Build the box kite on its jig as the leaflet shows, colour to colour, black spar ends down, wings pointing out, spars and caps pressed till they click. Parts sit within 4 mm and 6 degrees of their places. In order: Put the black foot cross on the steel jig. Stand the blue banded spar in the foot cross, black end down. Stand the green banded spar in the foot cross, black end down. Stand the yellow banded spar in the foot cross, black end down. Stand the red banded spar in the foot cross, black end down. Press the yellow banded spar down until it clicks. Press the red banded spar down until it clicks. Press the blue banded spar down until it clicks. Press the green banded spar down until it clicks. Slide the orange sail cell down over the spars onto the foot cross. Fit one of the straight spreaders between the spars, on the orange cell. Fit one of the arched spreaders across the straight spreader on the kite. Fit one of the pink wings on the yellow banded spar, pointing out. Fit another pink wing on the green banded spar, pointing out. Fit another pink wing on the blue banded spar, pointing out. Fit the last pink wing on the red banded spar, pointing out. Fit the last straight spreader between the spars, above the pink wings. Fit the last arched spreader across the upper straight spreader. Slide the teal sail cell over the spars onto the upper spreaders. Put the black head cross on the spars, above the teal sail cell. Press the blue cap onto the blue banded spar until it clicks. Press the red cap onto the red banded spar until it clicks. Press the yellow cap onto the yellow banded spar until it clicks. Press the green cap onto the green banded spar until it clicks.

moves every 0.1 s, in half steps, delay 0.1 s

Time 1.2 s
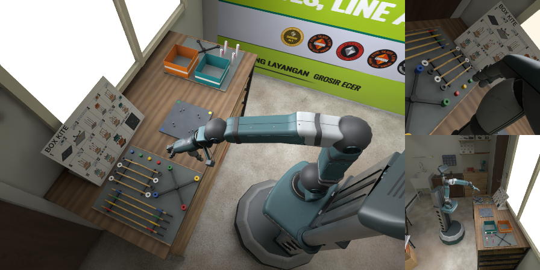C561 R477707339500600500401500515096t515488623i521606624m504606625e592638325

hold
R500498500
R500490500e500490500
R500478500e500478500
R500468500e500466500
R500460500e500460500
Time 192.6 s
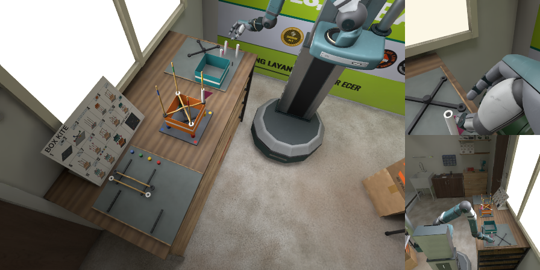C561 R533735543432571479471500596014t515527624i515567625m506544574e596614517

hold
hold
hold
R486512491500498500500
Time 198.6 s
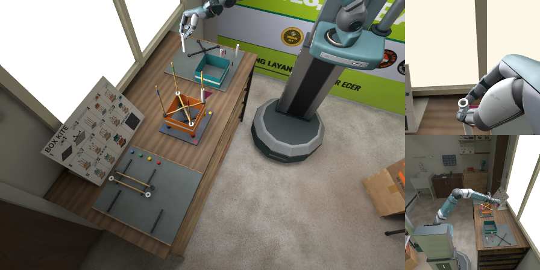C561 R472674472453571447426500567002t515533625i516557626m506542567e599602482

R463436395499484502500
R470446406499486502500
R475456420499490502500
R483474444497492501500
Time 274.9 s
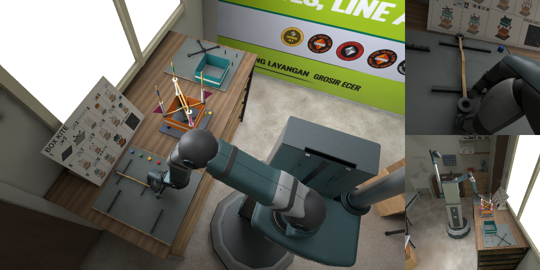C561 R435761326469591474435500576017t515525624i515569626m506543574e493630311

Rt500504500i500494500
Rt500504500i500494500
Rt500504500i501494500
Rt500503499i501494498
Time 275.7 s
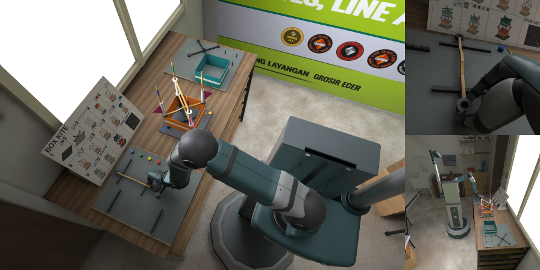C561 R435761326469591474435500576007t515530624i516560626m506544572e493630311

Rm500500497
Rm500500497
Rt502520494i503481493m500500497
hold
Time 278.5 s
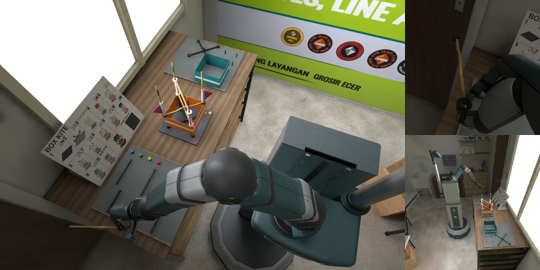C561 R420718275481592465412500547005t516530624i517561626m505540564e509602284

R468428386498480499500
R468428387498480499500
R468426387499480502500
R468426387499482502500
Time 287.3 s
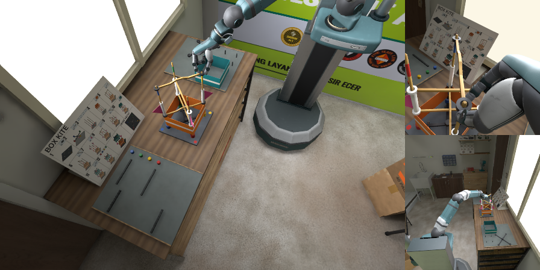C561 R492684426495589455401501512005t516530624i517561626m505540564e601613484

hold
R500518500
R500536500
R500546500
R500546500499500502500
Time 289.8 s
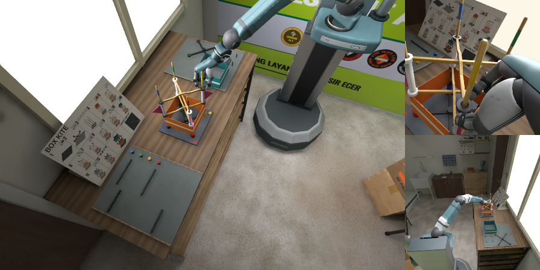C561 R492708426495589454401501512013t515525624i516567626m505540564e595622482

Rt500501500i499500500m500502506
Rm500502504
hold
hold
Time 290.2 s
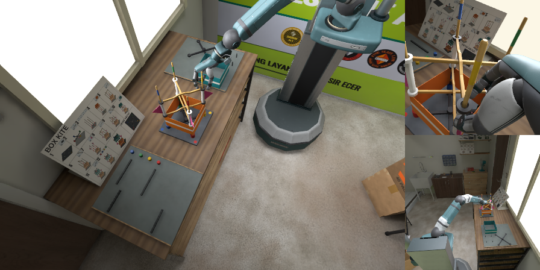C561 R492708426495589454401501512018t515523624i515570625m506543573e595622482

R501478511500502500500m500501501
R502460520
R506462529502502501500
R511482537503502499500m500500501
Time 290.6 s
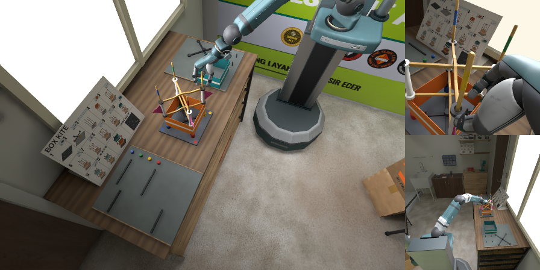C561 R493703428494589455401500513018t515524624i515570625m506543574e597619483

R518502556505502497500
R526516579509502497500
R534522601512502495500
R538528612513504493500
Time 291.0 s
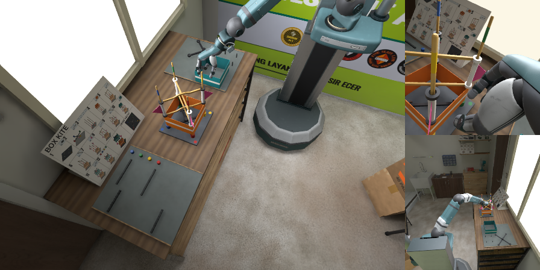C561 R496704439495591458401501515018t515524624i515570625m506543574e599613488

R539530617513504493500
R538532619514504494500
R538532619513504493500
R540532619513506492500
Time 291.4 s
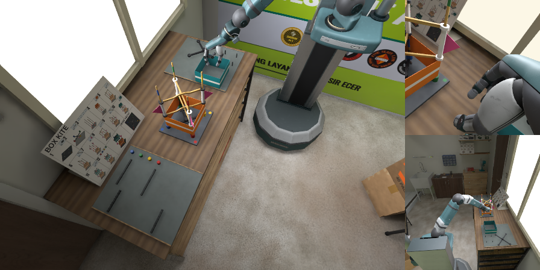C561 R505711466497595468402503518018t515524624i515570625m506543574e603607497

R540532619511506491500
R538532621511506491500
R538532621511508491500
R538532621511508491500
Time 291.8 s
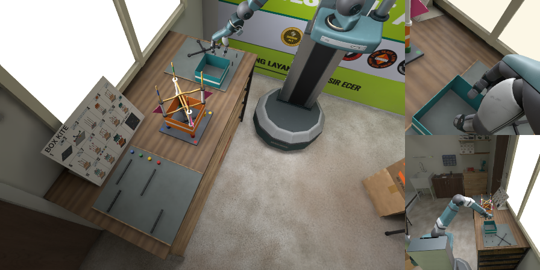C561 R514717491501597475403507523018t515524624i515570625m506543574e605604505

R536530614509508490500
R533526602509508492500
R526520579506506494500
R517512553504504495500
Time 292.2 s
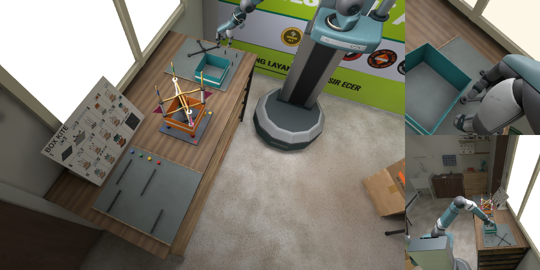C561 R521724513505598481405511530018t515524624i515570625m506543574e605603514

R508506530
hold
hold
hold
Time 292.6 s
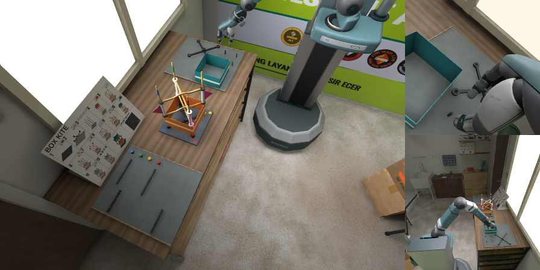C561 R523725518507598482406512531018t515524624i515570625m506543574e605603517

Rt500491500i505495500m499495502
Rt500483500i505485497m499498505
Ri504482495m499499506
Ri502482494m500500507
Ri500483492m500499506
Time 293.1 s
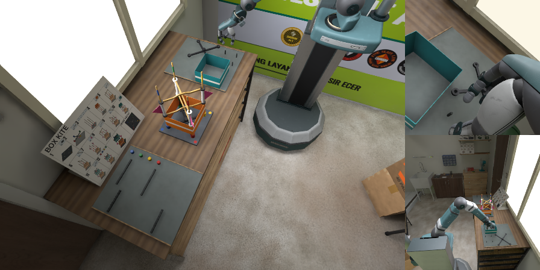C561 R523725518507598482406512531024t515509625i520555622m505541580e605603517

Ri500486492m500498505
Rm500498505
Ri500496496m500499505
Ri500498498m500499506
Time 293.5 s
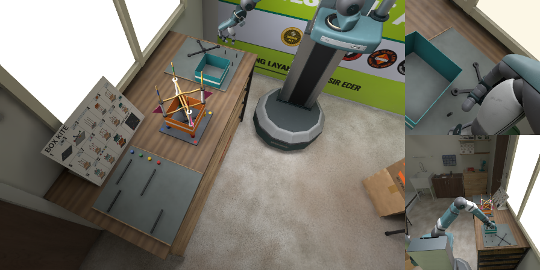C561 R523725518507598482406512531017t515507624i520539614m505538587e605603517

Rm500499506
Rm500499506
Rm500500506
Rm500500506
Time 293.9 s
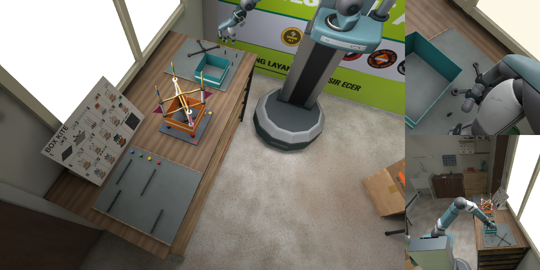C561 R523725518507598482406512531016t515507624i520538612m505537594e605603517

Rm500501506 B506500500
Rm500501506 B516500500
Rm500501506 B529500500
R499502496m500501506 B540500500
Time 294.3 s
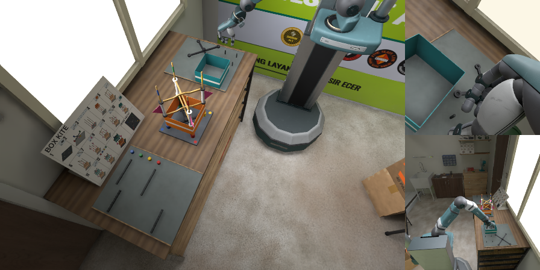C561 R521725514507598482406512531016t515507624i520538612m505538602e604603514

Rm500501506 B550500500
B558500500
B564500500
B567500500
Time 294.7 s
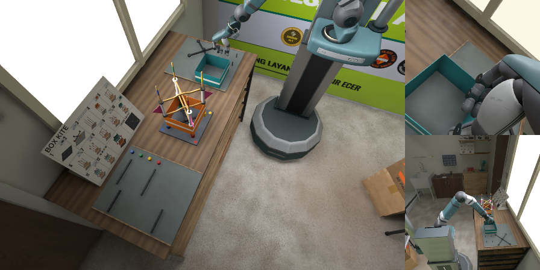C561 R513725494507598482406512531017t515507624i520538612m505539609e596603496

B568500500
B566500500
B563500500
B557500500
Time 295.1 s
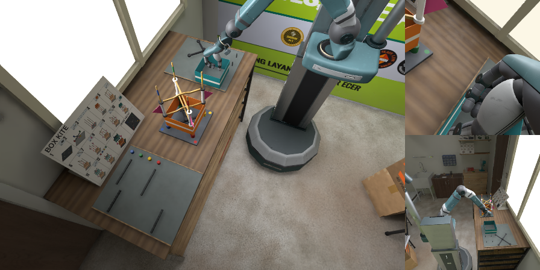C561 R502725468507598482406512531017t515507624i520538612m505539609e585603470

B549500500
B539500500
B529500500
B516500500
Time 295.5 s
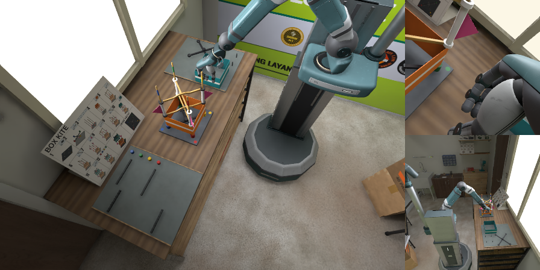C561 R495725452507598482406512531017t515507624i520538612m505539609e577603450

hold
hold
hold
hold
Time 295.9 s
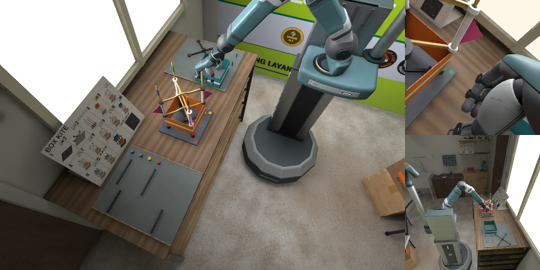C561 R494725448507598482406512531017t515507624i520538612m505539609e576603447

R514508521503500497500
R531516549504502493500
R546526575505504491500
R556532591508504488500
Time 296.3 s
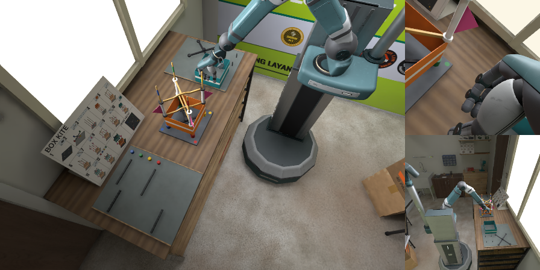C561 R497726453509598484406514532017t515507624i520538612m505539609e576603449

R562536603509504486500
R565538606507504485500
R561538601506506487500
R554534588504506489500
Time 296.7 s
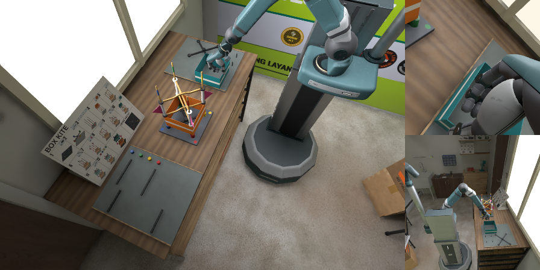C561 R511735475519598488409522536017t515507624i520538612m505539609e577604458

R539528564503504490500
R523522541
R512514521
hold
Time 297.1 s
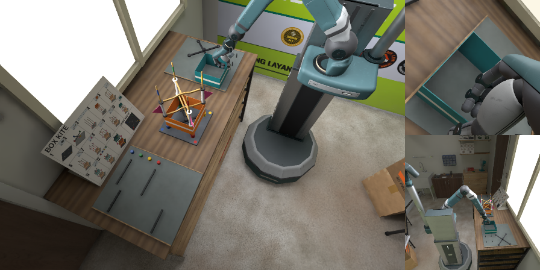C561 R518740486523597489411526539017t515507624i520538612m505539609e576607465

hold
hold
R494522506
R491542510501500498500
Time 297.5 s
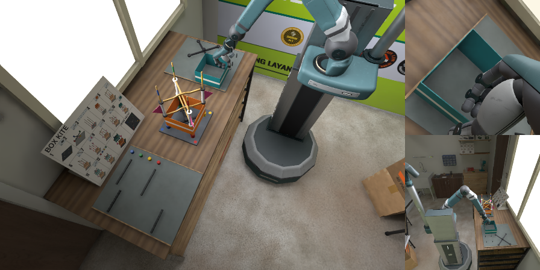C561 R518741487523597490411525539017t515507624i520538612m505539609e576608466

R493548508
R499540504
R504528499
R508518496
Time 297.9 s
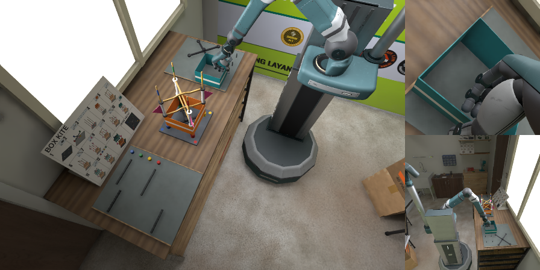C561 R517750488524596490412526538017t515507624i520538612m505539609e571614469

R506508495
hold
hold
hold
Rt499521501
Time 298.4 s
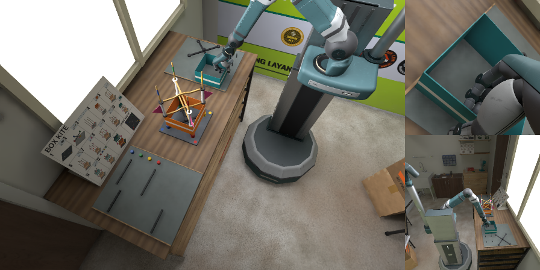C561 R518752488524597490411526539017t515507624i520538612m505539609e570615469

Rt498520501
Rt499521501
Rt501517499
Rt502519498
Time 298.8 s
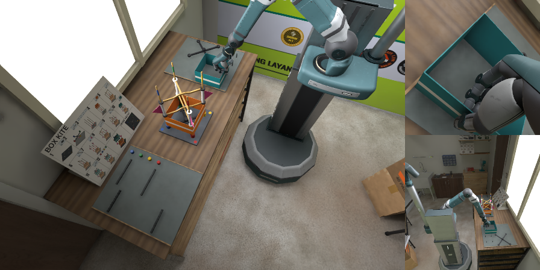C561 R518752488524597490411526539000t514525626i520538612m505539609e570615469

Rt503525495i500499499m500500501
Rt504528492i500497497
Rt505533488i500495495m500498500
Rt506535485i501492493m500495498
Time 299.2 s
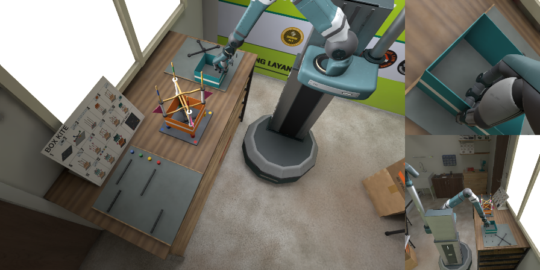C561 R518751488523597490411525539000t514531626i520541614m505542611e570615469

Rt506535485i500489492m500492496
hold
hold
R499480502
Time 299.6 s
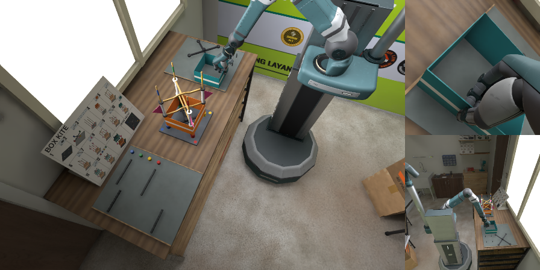C561 R518751488523597490411525538000t514532625i520542613m505543612e570615469

R500458500
R500442500
R500432500
R499414502500500500500
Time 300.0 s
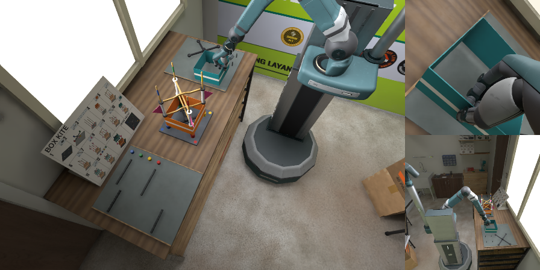C561 R518742488524597490411526538000t515532626i520542613m505543612e574610467

R500394500
R500382500499500502500
R498378499
R496376501499500502500
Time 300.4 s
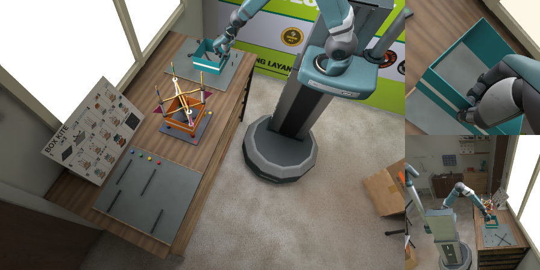C561 R518720488523597490411525539000t515532626i520542613m505543612e586598462

R498374499
R498374499500500500500
R498374499
R497376501502500501500
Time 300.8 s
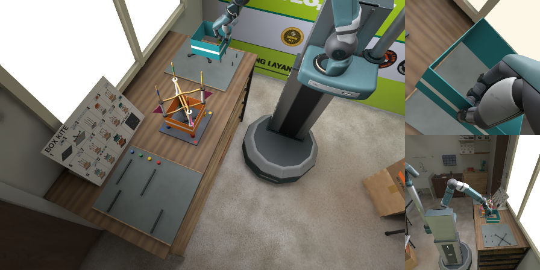C561 R518697488522597491411524539000t515532626i520542613m505543612e600590456

R497378501501500503500
R498386499
R498398499
R498424499
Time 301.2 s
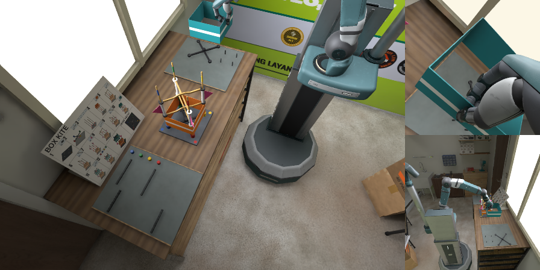C561 R517669488520598491411522539000t515532626i520542613m505543612e611585451

R498448499
R498474499
hold
hold
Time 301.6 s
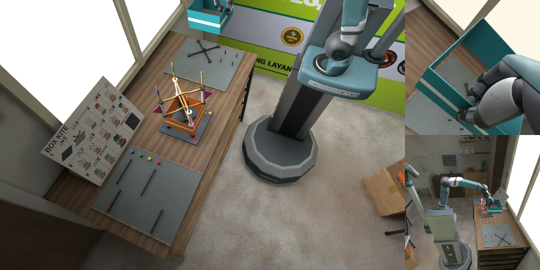C561 R517660488520597491411522539000t515532626i520542613m505543612e613585450

hold
B501500500
B506500500
B515500500
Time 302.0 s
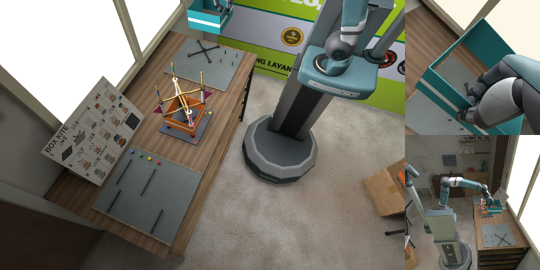C561 R517660488521597491411522539000t515532626i520542613m505543612e613585450

B526500500
B537500500
B547500500
B555500500
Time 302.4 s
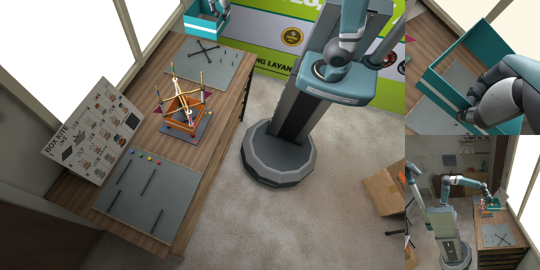C561 R512660476520597491411522539000t515532626i520542613m505543612e609585441

B561500500
B566500500
B569500500
B569500500
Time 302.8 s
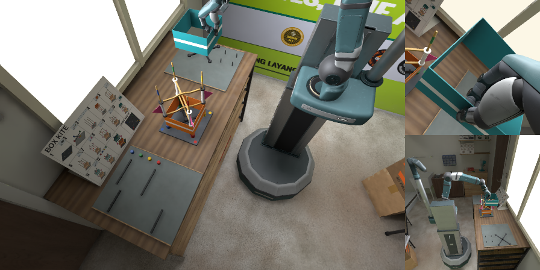C561 R504660455521597491411522539000t515532626i520542613m505543612e600585418

B568500500
B566500500
B561500500
B554500500
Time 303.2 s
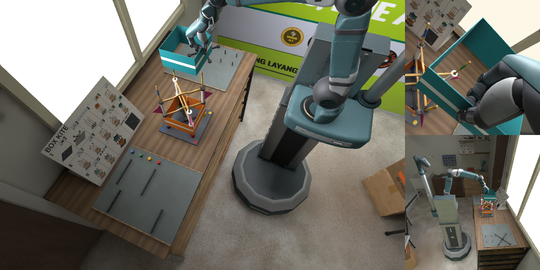C561 R493660429521597491411522539000t515532626i520542613m505543612e589585391

B545500500
B536500500
B526500500
B515500500
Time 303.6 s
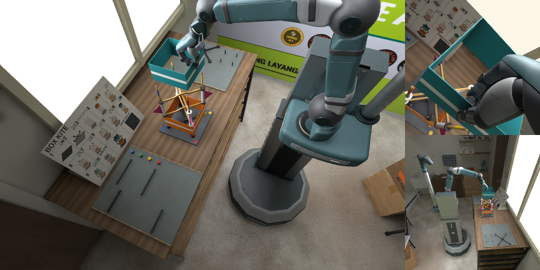C561 R485660411521597491411522539000t515532626i520542613m505543612e581585373

hold
hold
hold
hold
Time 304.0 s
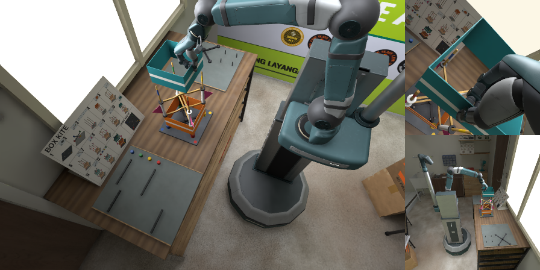C561 R484660408521597491411522539000t515532626i520542613m505543612e580585370

hold
hold
hold
hold
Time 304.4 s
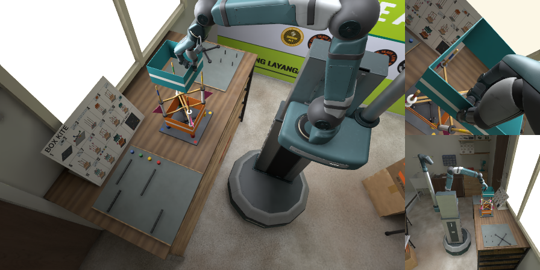C561 R484660408521597491411522539000t515532626i520542613m505543612e580585370

R503512499501500503500
R504522501503498505500
R506528502505498506500
R506526500503498505500
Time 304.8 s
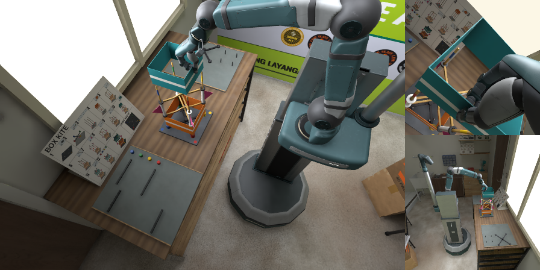C561 R484663408519598492410520539000t515532626i520542613m505543612e580585369

R504522501501498503500
R500516500
R500516500
R500516500
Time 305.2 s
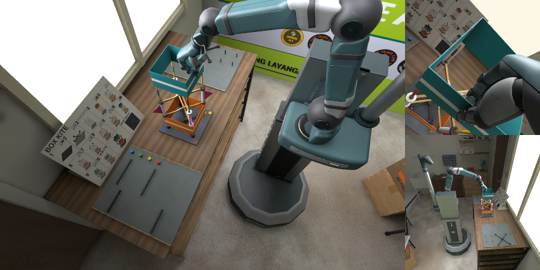C561 R484667408517598494409518538000t515532626i520542613m505543612e581585369

R500516500
R500518500
R500512500
hold
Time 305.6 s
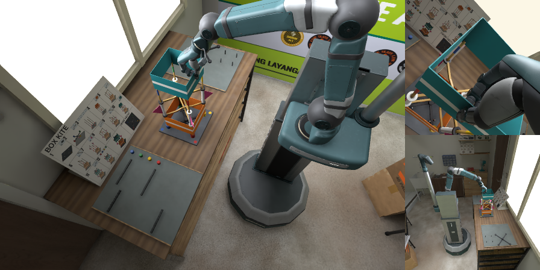C561 R484671408517598494409519538000t515532626i520542613m505543612e580585370

hold
R500520500
R500540500
R500556500500500500500
